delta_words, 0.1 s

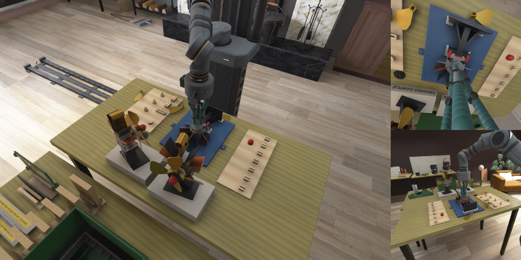R 18 645 665, 0 100 -1, 88 0 48, 15. Base. Camera 745, 1 73 69, 100 -1 0

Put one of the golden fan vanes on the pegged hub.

R up 14 away 2 ccw 1 B500500500
